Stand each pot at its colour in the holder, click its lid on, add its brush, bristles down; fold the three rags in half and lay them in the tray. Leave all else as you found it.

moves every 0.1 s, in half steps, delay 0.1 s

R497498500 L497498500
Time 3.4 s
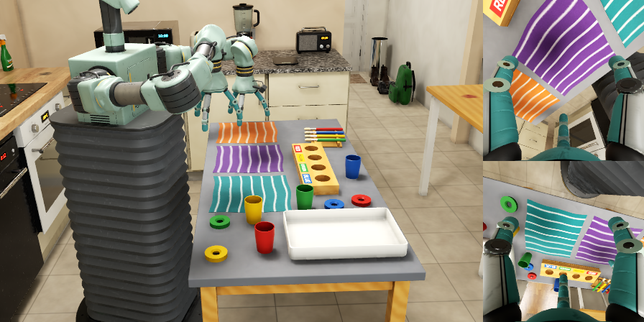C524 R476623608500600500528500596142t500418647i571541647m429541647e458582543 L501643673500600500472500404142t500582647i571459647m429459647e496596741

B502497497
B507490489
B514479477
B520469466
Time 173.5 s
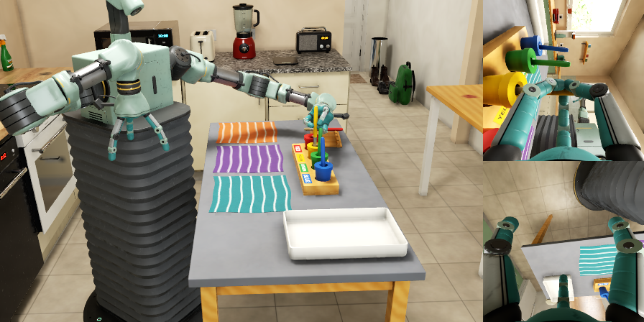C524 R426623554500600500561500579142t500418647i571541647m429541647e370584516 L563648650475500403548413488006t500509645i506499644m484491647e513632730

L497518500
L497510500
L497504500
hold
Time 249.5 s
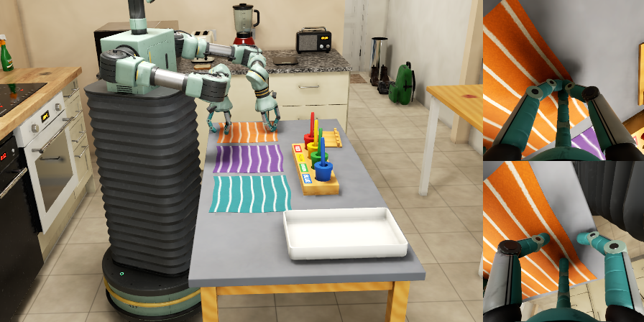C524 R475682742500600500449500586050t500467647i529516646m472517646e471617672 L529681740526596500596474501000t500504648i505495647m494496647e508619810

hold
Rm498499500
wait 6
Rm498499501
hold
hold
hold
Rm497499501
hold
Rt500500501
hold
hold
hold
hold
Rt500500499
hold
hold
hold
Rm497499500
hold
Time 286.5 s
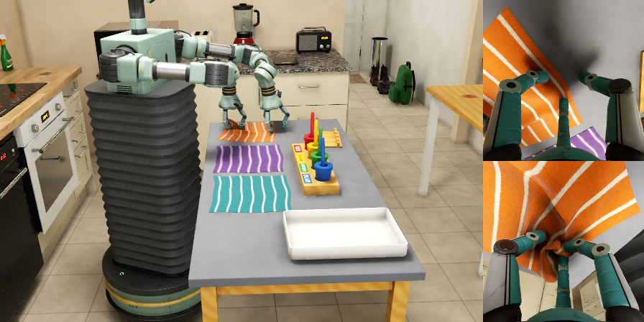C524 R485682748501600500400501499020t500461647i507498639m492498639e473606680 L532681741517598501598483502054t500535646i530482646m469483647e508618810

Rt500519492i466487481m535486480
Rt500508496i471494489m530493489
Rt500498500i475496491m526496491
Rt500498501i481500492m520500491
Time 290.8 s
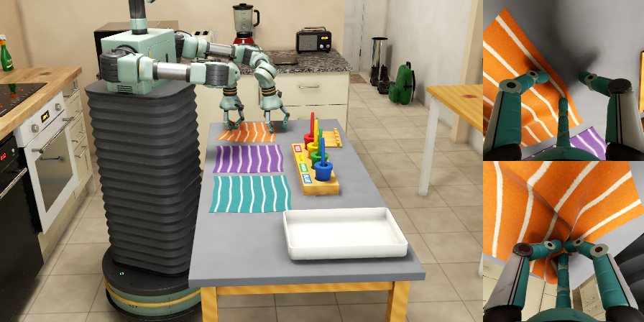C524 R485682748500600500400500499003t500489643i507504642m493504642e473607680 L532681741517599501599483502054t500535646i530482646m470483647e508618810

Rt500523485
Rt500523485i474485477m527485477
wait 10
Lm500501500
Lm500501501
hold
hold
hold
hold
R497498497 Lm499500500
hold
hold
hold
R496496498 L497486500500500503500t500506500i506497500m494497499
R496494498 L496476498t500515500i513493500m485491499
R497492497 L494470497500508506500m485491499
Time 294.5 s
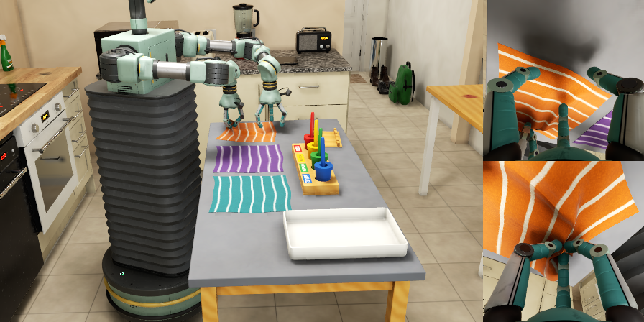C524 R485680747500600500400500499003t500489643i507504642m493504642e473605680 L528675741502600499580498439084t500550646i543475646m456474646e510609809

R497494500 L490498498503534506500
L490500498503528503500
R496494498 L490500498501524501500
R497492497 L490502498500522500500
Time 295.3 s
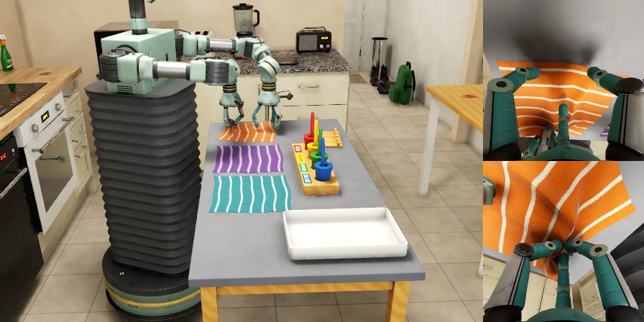C524 R485678747500600500400500499003t500489643i507504642m493504642e473604680 L525677741500600500557501418084t500550646i543475646m456474646e510608809

L493502498500514500500
L494500500500510500500
hold
hold
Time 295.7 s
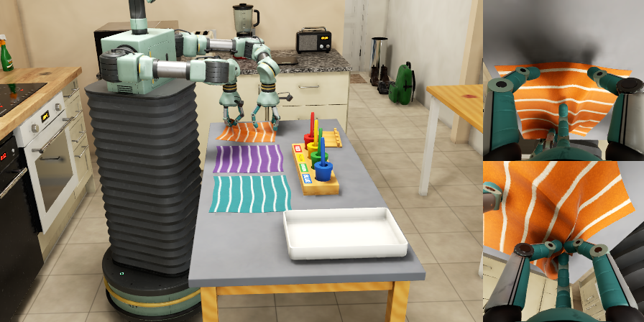C524 R485678747500600500400500499003t500489643i507504642m493504642e473604680 L525677741499600500551501414084t500550646i543475646m456474646e510608809

hold
L493504498
L490510498
L489514497
L490516498
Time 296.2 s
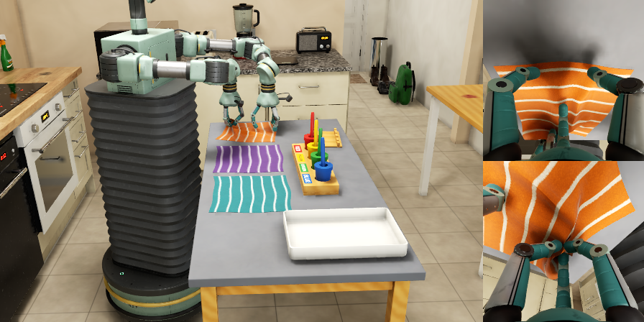C524 R485678747500600500400500499003t500489643i507504642m493504642e473604680 L524679741499600500551501414084t500550646i543475646m456474646e510609809

L493514498
L494514500
L497508500
hold
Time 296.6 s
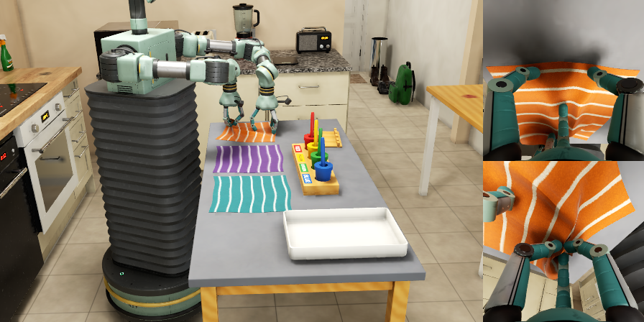C524 R485678747500600500400500499003t500489643i507504642m493504642e473604680 L523681741499600500551501414084t500550646i543475646m456474646e510611808

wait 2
Li501499500
Li500500501
Lt500492499i490506499m510506499
Lt500484498i480512496m520512496
L497498500499500499500t500479496i474515493m525515494
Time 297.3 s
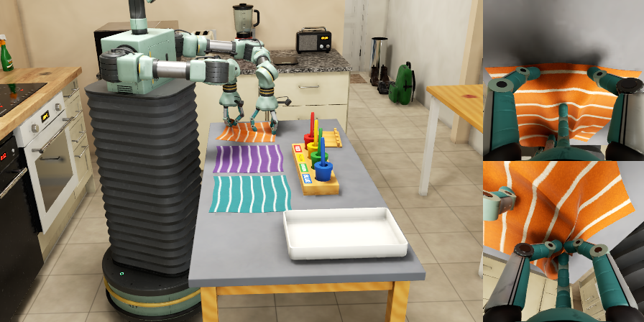C524 R485678747500600500400500499003t500489643i507504642m493504642e473604680 L523682741500600501551501414074t500545646i539478646m462477646e510611808

Lt500486498i483510496m516510496
Lt500498500i497502500m503502500
Lt500511503i513493504m488493504
Lt500516503i520488505m481489505
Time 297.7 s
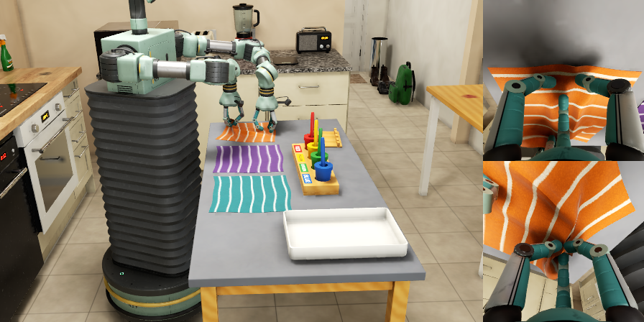C524 R485678747500600500400500499003t500489643i507504642m493504642e473604680 L523682741500600500551500414037t500531644i520488642m479488642e510611809

Lt500513502i517490503m483490503
Lm490494501
Li507496500m494496500
Lm496497500
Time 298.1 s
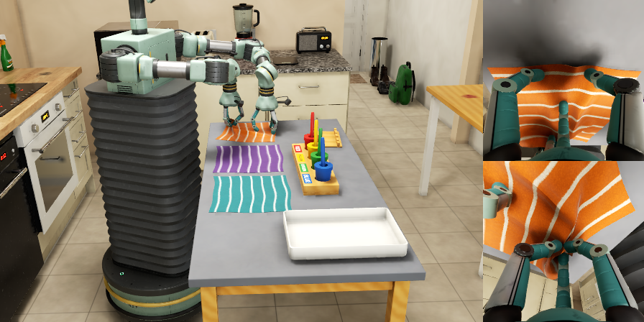C524 R485678747500600500400500499003t500489643i507504642m493504642e473604680 L523682741500600500551500414073t500546647i538478646m462478646e510611809

Lt500499500i503498501m498499500
Lt500498500i499500501m501501500
Lt500492499i490506499m510506499
Lt500486497i482510496m518511496
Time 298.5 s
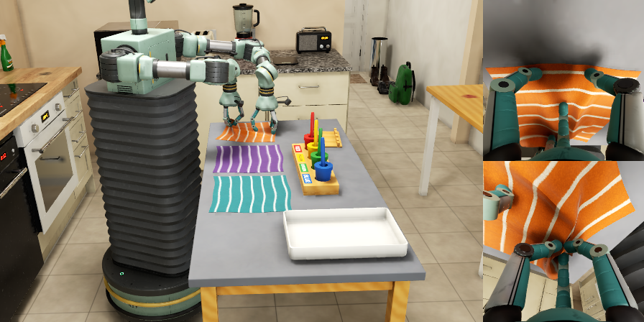C524 R485678747500600500400500499003t500489643i507504642m493504642e473604680 L523682741500600500551500414071t500543646i539478646m462478646e510611809

Lt500482496i476514493m523513494
L497498497t500505501i505497501m494496501
Lm487492504
hold
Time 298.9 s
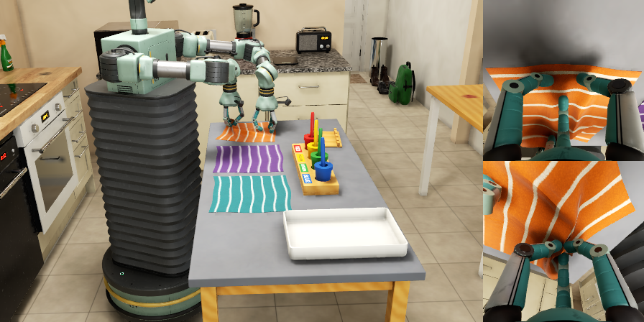C524 R485678747500600500400500499003t500489643i507504642m493504642e473604680 L523682741500600500551500414057t500538646i531482645m469482646e510611809

Lt500505501i507496501m494496501
Li505497501m495498500
Lt500497500i499501501m502501500
Lt500488500i491506500m510506500
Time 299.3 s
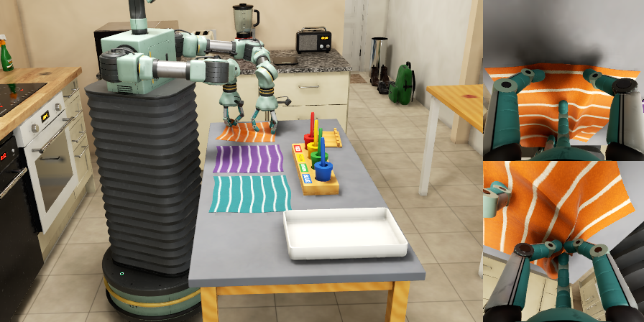C524 R485678747500600500400500499003t500489643i507504642m493504642e473604680 L523682740500600500551500414067t500542647i535479646m464479646e510611809

L497500500t500488500i490506500
Lt500488500i490506500m510506500
Lt500490500i489506500m509505500
Lt500495500i500500499m504503500
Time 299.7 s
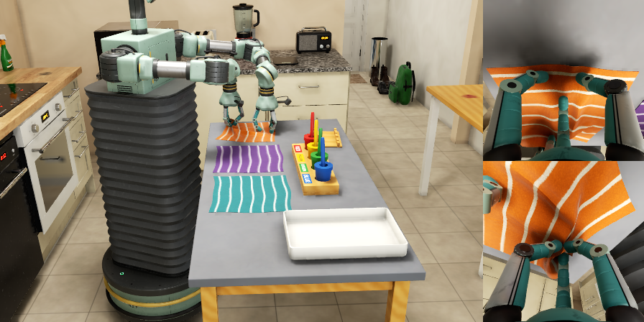C524 R485678747500600500400500499003t500489643i507504642m493504642e473604680 L524681741501600500551500414043t500527647i530483647m476486647e510611809

Li498501499
Lt500489496i483510494m513508494
Lt500477489i468518485m527516484
Lt500471483i461522474m534520474
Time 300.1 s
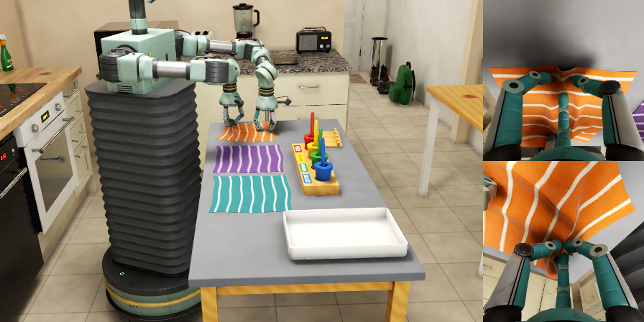C524 R485678747500600500400500499003t500489643i507504642m493504642e473604680 L523682741500600500551500414012t500514642i515492642m490495641e510611808

Lt500479488i473516481m525514481
Lt500487493i485508491m516509490
Lt500487494i486507492m515508491
hold
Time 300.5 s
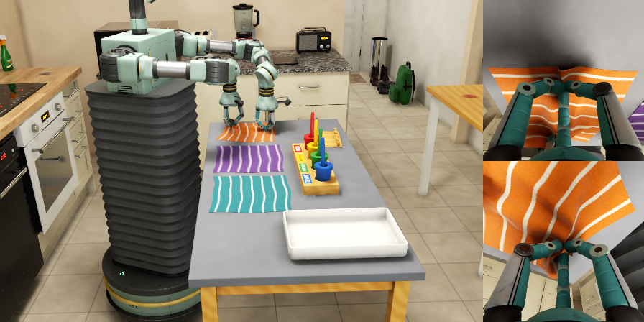C524 R485678747500600500400500499003t500489643i507504642m493504642e473604680 L523682740500600500551500414000t500508641i506497639m496498639e510611809

Lt500487495i487506494m514507493
Lt500490497i491505497m511505496
Lt500494498i494503499m507504499
Lt500501500i501499502m498499502
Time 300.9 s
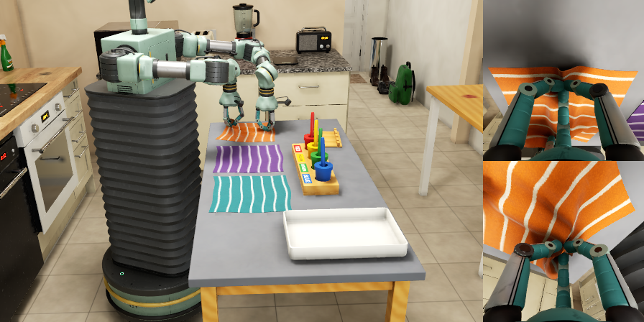C524 R485678747500600500400500499003t500489643i507504642m493504642e473604680 L523682741500600500551500414000t500508644i508496642m496497642e510611809

Lt500508502i506496504m491495504
Lt500508502i506496504m490495504
hold
Lt500503501i502498501m498499501
Li500499500
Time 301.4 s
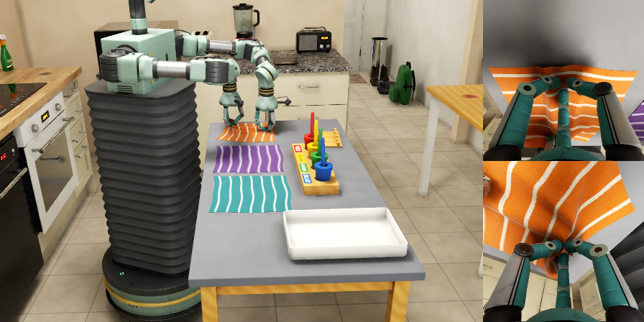C524 R485678747500600500400500499003t500489643i507504642m493504642e473604680 L523682741500600500551500414013t500515646i512493646m487493646e510611809

Lt500495498i493503497m507503497
Lt500490495i487508492m513507492
Lt500484492i481511487m520511487
Lt500480487i476514480m524514480
Lt500482489i478512482m522512482
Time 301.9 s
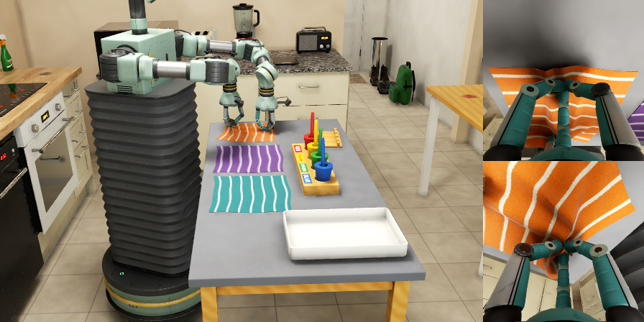C524 R485678747500600500400500499003t500489643i507504642m493504642e473604680 L524682741500600500551500414000t500507643i505498642m495497642e510611809

Lt500504503i503498503m497498503
Lt500496499i493503497m507503497
Lt500503502i502498502m497498502
Lt500491495i488506493m511506493
Lt500500501i500500501m500499500
Lt500492496i490505494m510505494
Lt500485491i482510486m518510487
Lt500483489i479512483m521512484
Lt500478485i473515476m526515477
Lt500503503i503498504m496497504
Lt500496498i494503497m505502498
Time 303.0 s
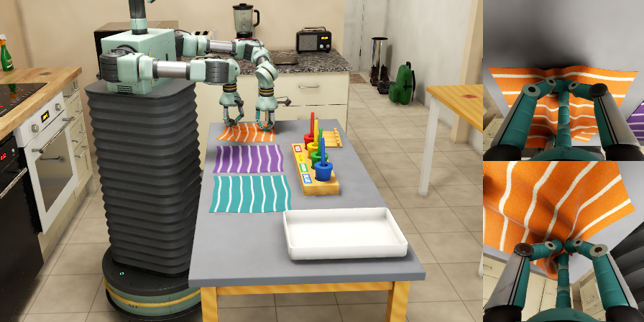C524 R485678747500600500400500499003t500489643i507504642m493504642e473604680 L523682741500600500551500414000t500507645i505497644m494497644e510611809

Lt500484490i480511485m519510486
Lt500499499i497501498m502501499
Lt500491495i488507492m511506493
Lt500484490i479512484m520511485
Lt500480488i475514480m524513481
Lt500475482i470517471m530516472
Lt500475481i469517470m530517471
Lt500502502i502499503m498498503
Lt500500502i500500503m500499503
Lt500499502i499501502m501500502
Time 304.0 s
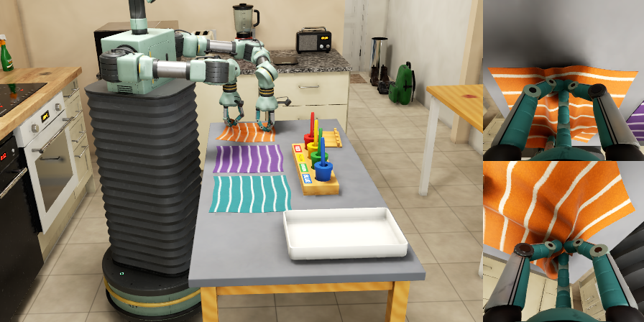C524 R485678747500600500400500499003t500489643i507504642m493504642e473604680 L523682740500600500551500414000t500508646i506496646m493496646e510611809

Lt500496500i496502500m504502500
Lt500494500i495503500m505503500
Lt500493499i494503499m506503499
Lt500493499m507504499
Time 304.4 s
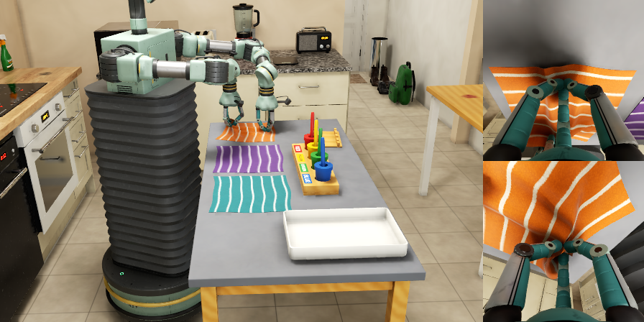C524 R485678747500600500400500499003t500489643i507504642m493504642e473604680 L523681740500600500551500414000t500507649i505496649m493496649e510611809

Lt500483491i481512487m519511487
Lt500472481i467519472m532519472
Lt500465472i460524457m539523458
Li460524458m539523459
hold
Lt500466474
hold
hold
hold
L497498500
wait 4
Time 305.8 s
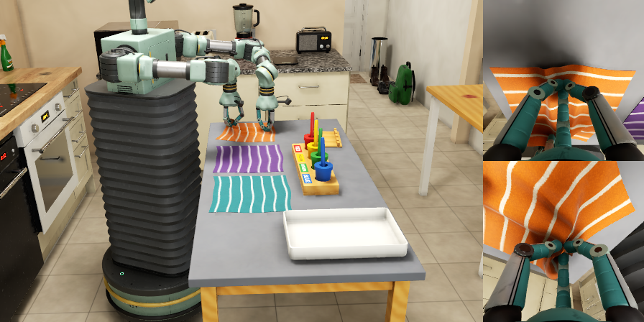C524 R485678747500600500400500499003t500489643i507504642m493504642e473604680 L524681740500600500551500414000t500504648i505496648m495496648e510611809

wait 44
R497492500 L497488500
R497486500 L497480500t500467475i461523460m538523461
R497482500 L499474499t500486489i477514480m522514480
R497482497 L496476498500498500500t500519500i510496498m489495498
R497486497 L496482498500496500500t500552500i546474499m460477500
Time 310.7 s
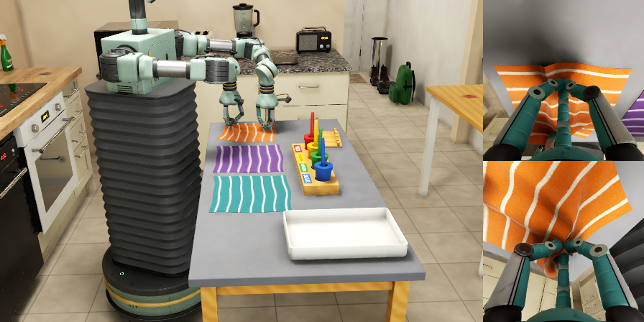C524 R485676747500600500400500499003t500489643i507504642m493504642e473602680 L524678741500600500551500414000t500509647i506497647m494498646e510609809

R497488497 L496486498t500549501m454472501
L499490499500494500500t500537497i538478498m462477499
R499492499 L497492500t500515497
R496492498 L497492500500494500500
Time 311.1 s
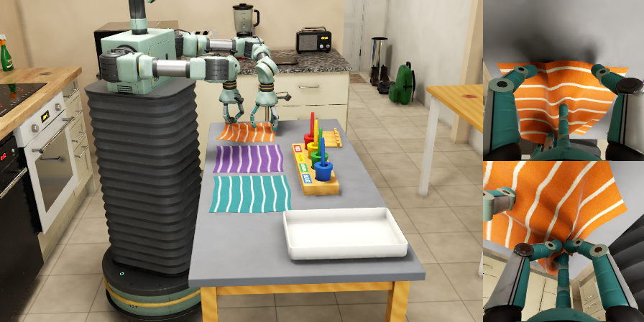C524 R485675747500600500400500499003t500489643i507504642m493504642e473601679 L523677741500600500554500416104t500561647i552470647m449470647e510608809

R497492497 L496492498500494500500i503498500
R496492498 L496492498
R497492497 L496492498501494499500
hold
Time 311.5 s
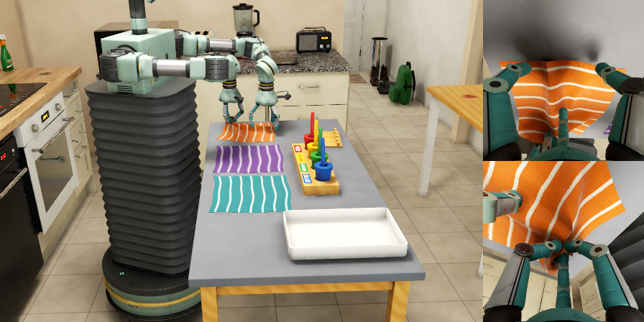C524 R485674747500600500400500499003t500489643i507504642m493504642e473601679 L523676741500600500556500417110t500563646i555468647m446468647e510608809

R497492497 L497494500500494500500
R499492499 L497494500500494500500
R499492499 L497492500
R497492500 L496492498500496500500
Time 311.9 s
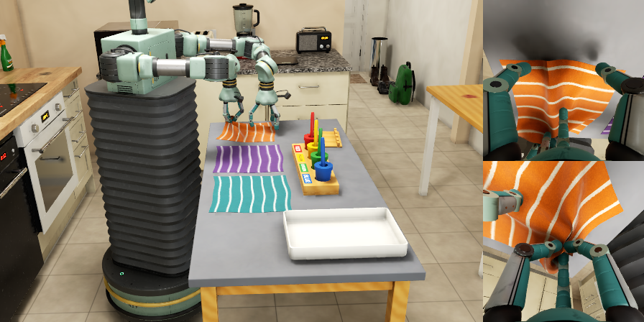C524 R485673747500600500400500499003t500489643i507504642m493504642e473600679 L523675741500600500559500419110t500563646i555468647m446468647e510608809

R496492498 L496492498499496499500
R496492498 L494492500500494500500
R497492497 L496494501500494500500
L497492500500494500500
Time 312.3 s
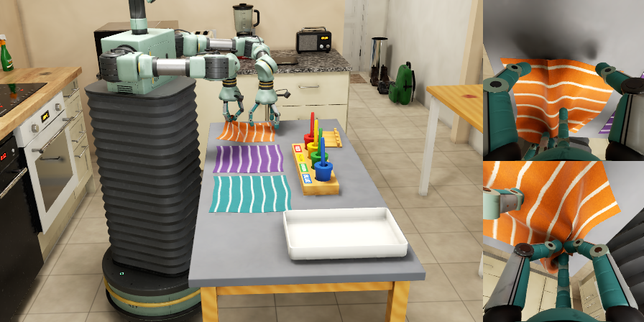C524 R485672747500600500400500499003t500489643i507504642m493504642e473599679 L523674741500600500562500421110t500563646i555468647m446468647e510607809

R497492497 L497492500500494500500
hold
R497492497 L494494500500496500500
R497492497 L494494500500494500500
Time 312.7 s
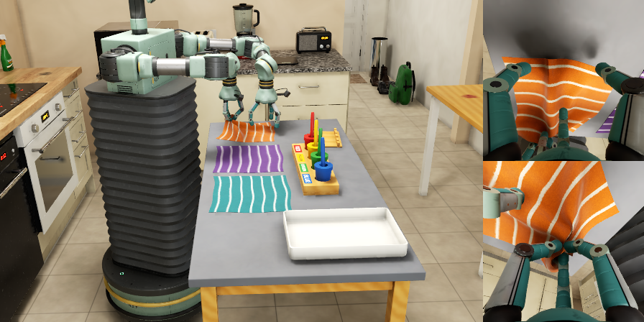C524 R485671747500600500400500499003t500489643i507504642m493504642e473599679 L523674741500600500564500423110t500563646i555468647m446468647e510607810

R497492497 L496492498
R496492498 L497492500500494500500
R496492498 L497492500500494500500
R497492497
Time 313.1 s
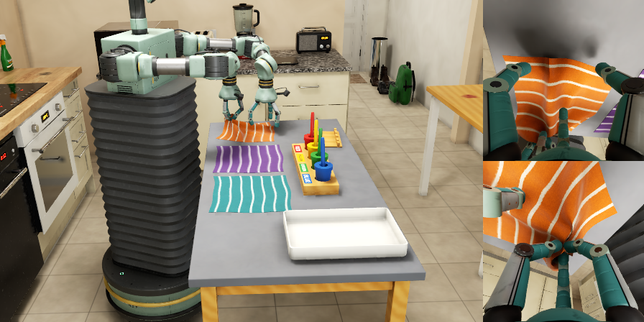C524 R485671746500600500400500499003t500489643i507504642m493504642e473598678 L523673741500600500566500425110t500563646i555468647m446468647e510607810

R497492497 L496494498500496500500
L496492498501494499500
R499492499
L496494498500494500500
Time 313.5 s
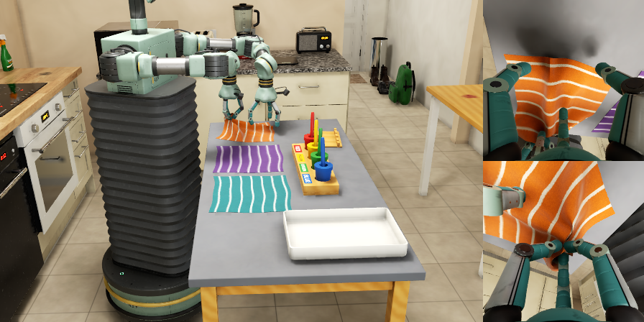C524 R485670746500600500400500499003t500489643i507504642m493504642e473598678 L523672741500600500569500427110t500563646i555468647m446468647e510607810

R499494499 L494496500500496500500
L496496501500494500500
R497494497 L497496500500494500500
L497496500500494500500
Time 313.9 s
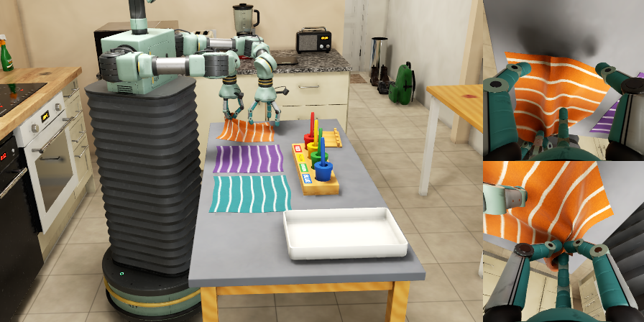C524 R485669746500600500400500499003t500489643i507504642m493504642e473597678 L522672741500600500571500430110t500563646i555468647m446468647e510607810

hold
R496496498 L496496498500496500500
R496496498 L496496498500494500500
R496494498 L496496498500494500500
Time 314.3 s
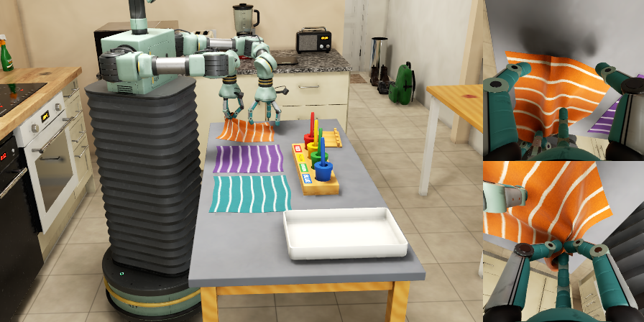C524 R485669746500600500400500499003t500489643i507504642m493504642e473597678 L522672741500600500573500432110t500563646i555468647m446468647e510607810

L497498500500494500500
R497494497 L497498500
L497498500500494500500
L497496500
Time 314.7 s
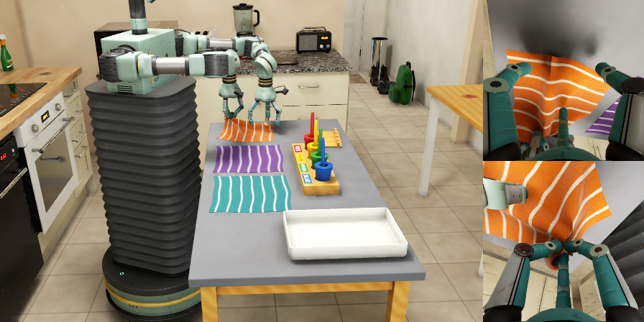C524 R485668746500600500400500499003t500489643i507504642m493504642e473597677 L522672741500600500575500434110t500563646i555468647m446468647e510607810

L496496498501494499500
R496494498 L496496498501494499500
L496496498
R497494497 L497496500500494500500
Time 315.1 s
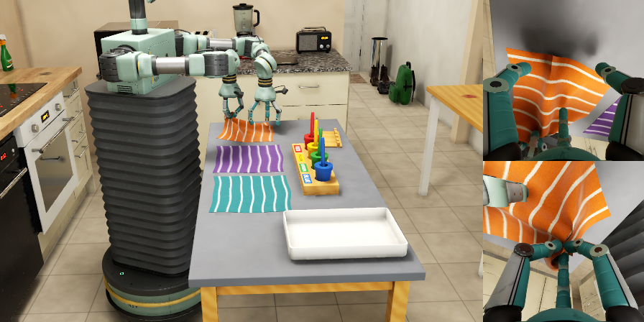C524 R485668746500600500400500499003t500489643i507504642m493504642e473596677 L522672741500600500577500437110t500563646i555468647m446468647e510607810

hold
R499496499 L497496500500494500500
R499494499 L496496498
L496496498500494500500
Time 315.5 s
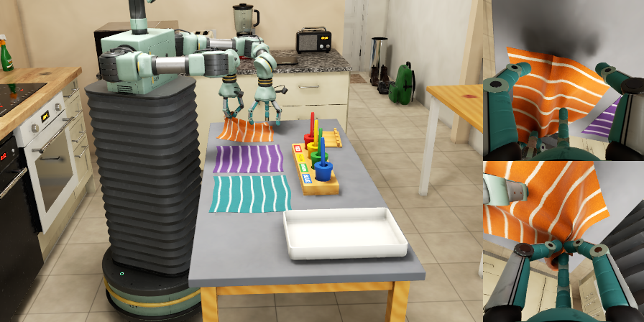C524 R485668745500600500400500499003t500489643i507504642m493504642e473596677 L522672741500600500579500439110t500563646i555468647m446468647e510607810

hold
R497496497 L494496500500494500500
hold
R497494497 L496496501499494499500
